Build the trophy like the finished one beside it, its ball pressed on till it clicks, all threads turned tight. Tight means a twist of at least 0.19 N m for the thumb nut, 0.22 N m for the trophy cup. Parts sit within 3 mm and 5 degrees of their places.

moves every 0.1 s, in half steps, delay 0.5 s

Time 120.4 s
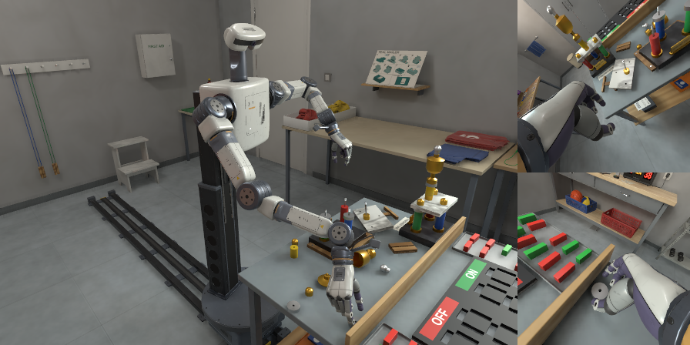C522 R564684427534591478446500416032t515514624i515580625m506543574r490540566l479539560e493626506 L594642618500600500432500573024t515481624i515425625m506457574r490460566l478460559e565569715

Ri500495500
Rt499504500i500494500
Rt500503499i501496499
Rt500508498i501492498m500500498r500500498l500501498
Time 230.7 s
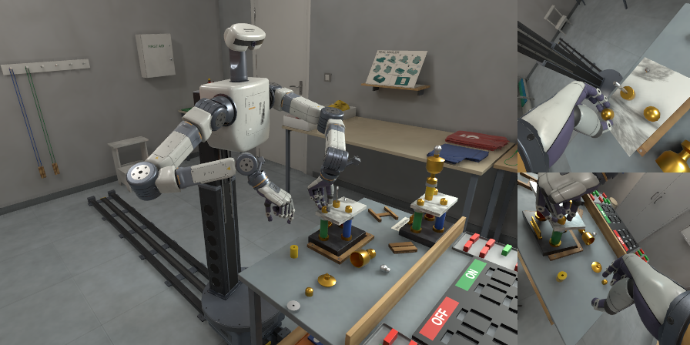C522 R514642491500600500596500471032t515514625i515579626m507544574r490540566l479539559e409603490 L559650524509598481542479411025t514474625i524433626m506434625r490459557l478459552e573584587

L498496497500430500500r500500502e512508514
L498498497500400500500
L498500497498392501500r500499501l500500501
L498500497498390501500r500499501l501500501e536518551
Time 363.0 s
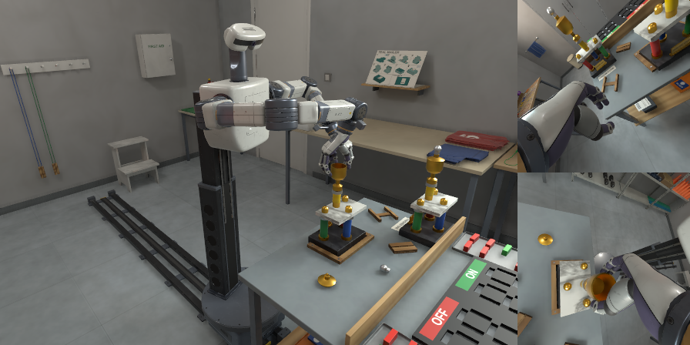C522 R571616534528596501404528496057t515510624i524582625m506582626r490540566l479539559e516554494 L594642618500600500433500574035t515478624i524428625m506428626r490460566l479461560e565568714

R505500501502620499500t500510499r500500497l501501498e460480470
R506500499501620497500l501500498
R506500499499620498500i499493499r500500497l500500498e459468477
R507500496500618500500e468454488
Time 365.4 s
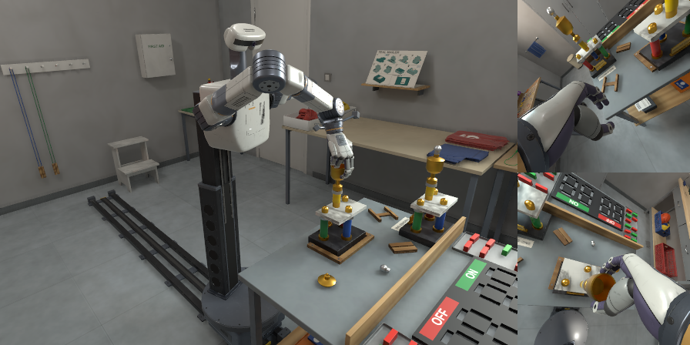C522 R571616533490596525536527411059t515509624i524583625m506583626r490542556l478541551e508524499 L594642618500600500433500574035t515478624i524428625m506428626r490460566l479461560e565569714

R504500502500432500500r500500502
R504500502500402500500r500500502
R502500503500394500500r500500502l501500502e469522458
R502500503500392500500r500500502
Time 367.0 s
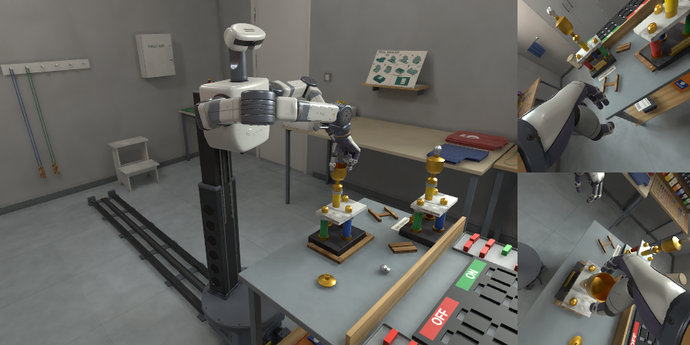C522 R572616534479596482573528562069t515505624i523588625m506589626r490540566l479539559e499548481 L594642618500600500433500574035t515478624i524428625m506428626r490460566l479461560e565569714

R496500498500390500500
R496502498500390500500e533498530
R496500498500390500500e528482528
R497500495498392501500t500505500i500495500m500495500
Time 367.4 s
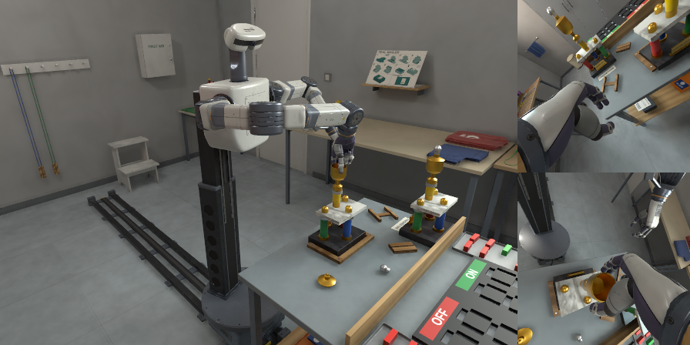C522 R571616534501596472496528596069t515505624i523588625m506589626r490540566l479539559e505555484 L594642618500600500433500574035t515478624i524428625m506428626r490460566l479461560e565569714

R499500494497392499500e518492520
R500500496500408500500t500505500i500495500m500495500
R501498497500448500500t500504500i500495500m500495500
R500500500500502500500t500504500i500495500m500495500
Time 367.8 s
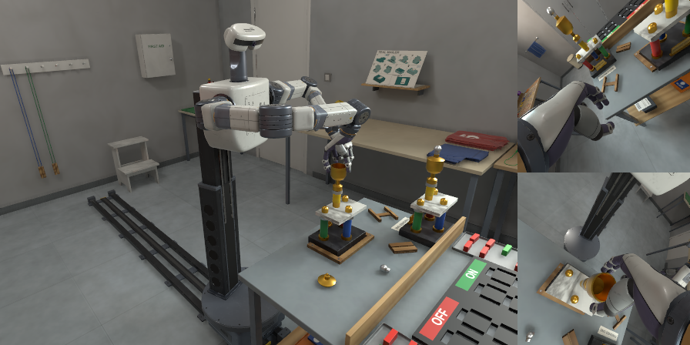C522 R571616534521596482428527564069t515505624i523588625m506589626r490540566l479539559e512557490 L594642618500600500433500574035t515478624i524428625m506428626r490460566l479461560e565569714

R500502504500562500500t500499500i500499500m500500499e494502494
R503502505500604500500t501504500i500499500m500498499
R503500505500618500500t501509500i500497500m500497499r500501498l500501498e483500482
R505500504502620499500t501512499i499494500m500494499r500500497l501500497
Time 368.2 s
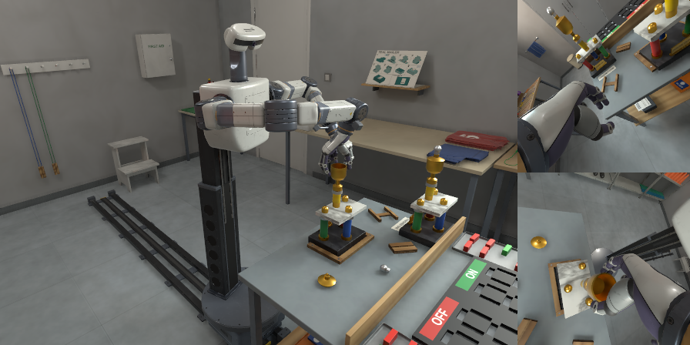C522 R571616534528596501404528497059t515509624i523584625m506584626r490540566l479539559e516555493 L594642618500600500433500574035t515478624i524428625m506428626r490460566l479461560e565569714

R504500502502620499500l501501497e467492470
R504500502502620499500t501511499i499492499m500493499r500500497l501501497
R505500501500622500500r500500497
R507500500500622500500l500500498e459476473
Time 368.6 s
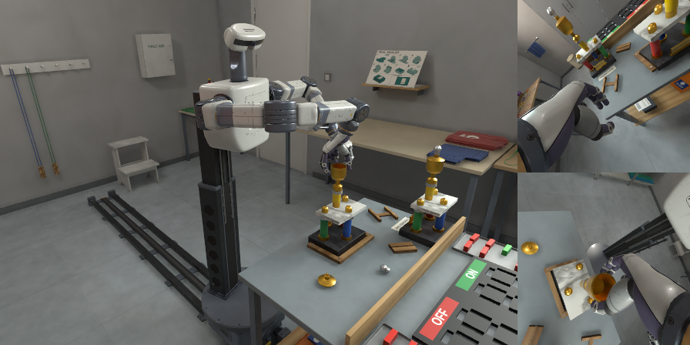C522 R571616534526596491409528529058t515510624i524583625m506583625r490540566l479539559e515556492 L594642618500600500433500574035t515478624i524428625m506428626r490460566l479461560e565569714

R506498499499620498500r500500497l500500498
R505498497499618498500e463456484
R505498497500612500500i499493500r500501497l500501498e472446495
R505498497500606500500e483432510
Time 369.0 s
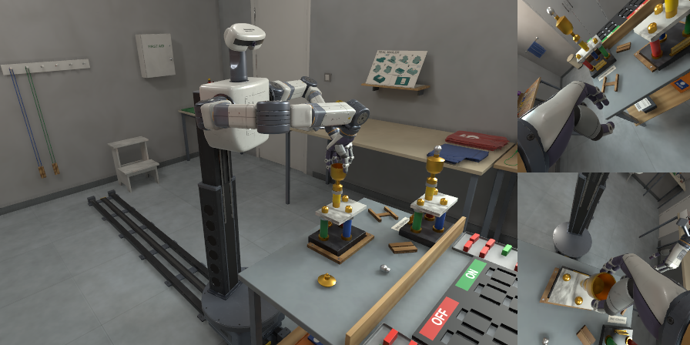C522 R571616534510596474464528589055t515512624i524582625m506582625r490540563l479540556e509555487 L594642618500600500433500574035t515478624i524428625m506428626r490460566l479461560e565569714

R504498495500604500500
R502498496500604500500t500511499r499501498l500501498e498436524
R501498495500606500500
R501500495500606500500e514442540
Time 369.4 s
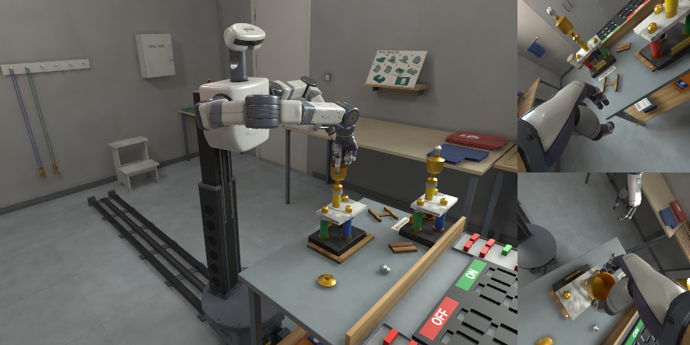C522 R571616534487596475546528584054t515512624i524582625m506582625r490540559l479540554e501548482 L594642618500600500433500574035t515478624i524428625m506428626r490460566l479461560e565568714

R500498496500608500500r500502499
R499498494500616500500
R499498494500620500500e532464553
R497498495501622502500
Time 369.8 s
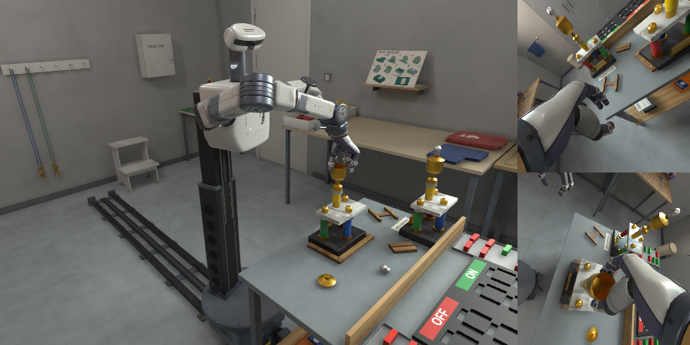C522 R572616534474596489589528537054t515512624i524582625m506581625r490541558l479541552e499535485 L594642618500600500433500574035t515478624i524428625m506428626r490460566l479461560e565568714

R498498497501600502500t500507500i500497500m500497500e531504526
R499498498499556503500t500501500i500500499m500499500
Rt501498500i500502500m500502500
Rt502497500i500505500m500504500
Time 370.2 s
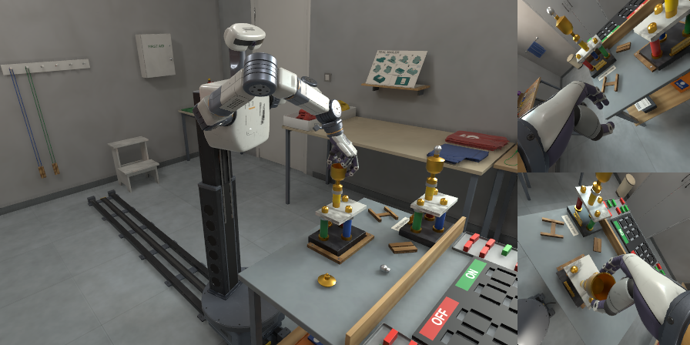C522 R571616534476596513585527454054t515512624i524582626m506581625r490543556l478542551e502525493 L594642618500600500433500574035t515478624i524428625m506428626r490460566l479461560e565568714

Rt502495500i500507501m500507500r500499502l500499501
Ri500505500r500498504l500499503
Rr500497505l501498506
R500502500t500499500r500499506l500499504
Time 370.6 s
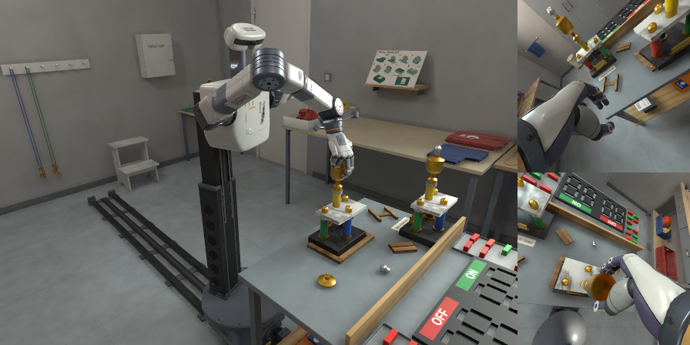C522 R571616533489596525537527411056t513511624i524581625m506581625r490543556l478542551e508523500 L594642618500600500433500574035t515478624i524428625m506428626r490460566l479461560e565568714

Rr500499504
R500500500502484499500l500500502
R501502502502450499500t500501500r500500502
R504502502499422498500r500500502
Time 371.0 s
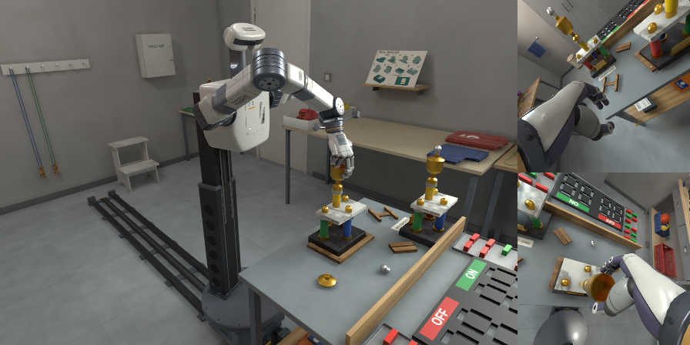C522 R571616533489596525537527411065t515506624i524587626m506586625r490542556l478541551e508523500 L594642618500600500433500574035t515478624i524428625m506428626r490460566l479461560e565568714

R504502502499412498500r500500502l501500502
R502502503500412500500r500500502e474520467
R500500504500410500500
R500500504500410500500t500503500i500499500m500499500l500499501
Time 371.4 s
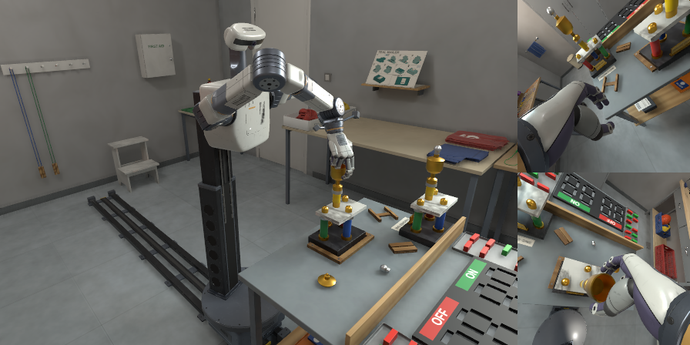C522 R572616533488596525540528413069t515505624i524588625m506588625r490540563l478540556e507524499 L594642618500600500433500574035t515478624i524428625m506428626r490460566l479461560e565568714

R500500504500412500500t500510500i499495500m500495500r500500499l500500499e482532469
R501500502500428500500t500505500i500495500r500500501l500500501
R503500501502462499500t500504500i500495500m500495500r500500501
Rt500499500i500495500m500495500r500500501
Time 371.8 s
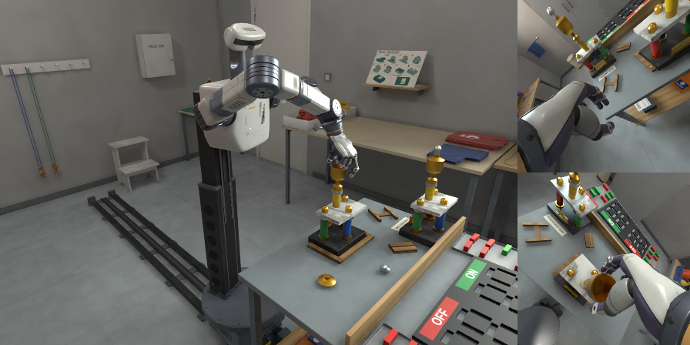C522 R572616534476596514583527451068t515505624i524588625m506588625r490540565l479540558e503528492 L594642618500600500433500574035t515478624i524428625m506428626r490460566l479461560e565568714

Rt500499500i500495500m500495500
R500500500i499500500m500495500
Rt500504500i500499500m500499500r500500499
Rt500514499i500495499m500496499r500500497l500500498
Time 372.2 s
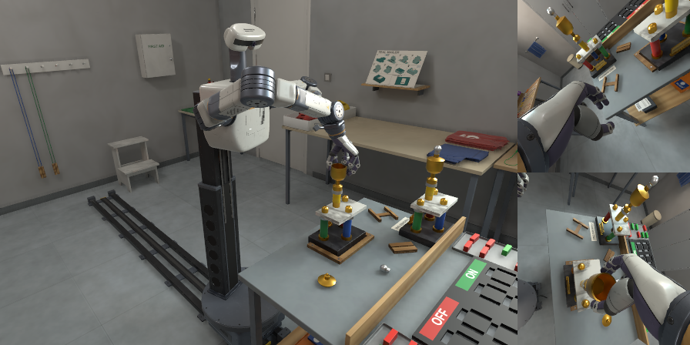C522 R572616534473596498596527508059t515510624i524584625m506585625r490540566l479539559e499534486 L594642618500600500433500574035t515478624i524428625m506428626r490460566l479461560e565568715

Rt501523497i499490499m500492498
R500500500500512500500t501524497i499488499m500489498r500500497l501500497
R502500499500540500500t501524496i499486498m500487497r500500497e507476517
R501500497498562501500r500500497l501501498
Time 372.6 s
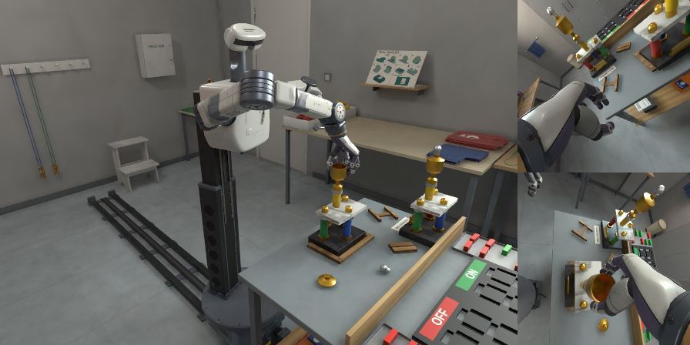C522 R572616534473596497595527513057t515508624i524581626m506580625r490540567l479539560e499535485 L594642618500600500433500574035t515478624i524428625m506428626r490460566l479461560e565569714

R501500497498570501500t503524496m499487497r500500497l501500498
R500500496501572502500t504524496r500500497l500500498
R498498497501574502500e519476529
R498498497499572503500t506524496r500501497l500500498
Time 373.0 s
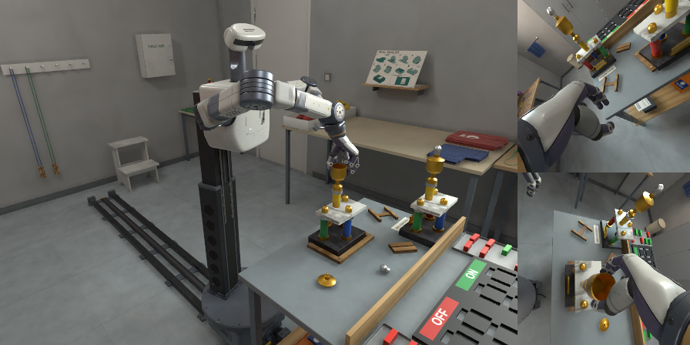C522 R572616534473596498596527510054t515512624i524581625m507580625r490540564l479539558e499535485 L594642618500600500433500574035t515478624i524428625m506428626r490460566l479461560e565569714

R499500498499572503500e523480533
R499500498501572502500t507524496l500501498
R497498499501572502500
R499498498501558502500t509524496r499501499l500501498e518490524
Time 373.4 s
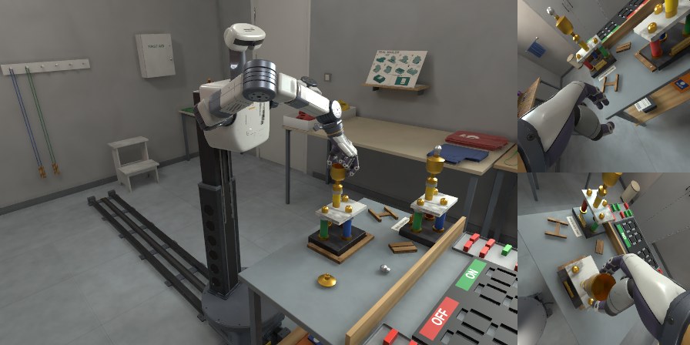C522 R572616534475596511589527464053t513512624i524580625m507580625r490540560l479540555e501529490 L594642618500600500433500574035t515478624i524428625m506428626r490460566l479461560e565569714

R500500500501532502500
Rt512525497i497488499l500501499
Rr500501499
Rt514525496
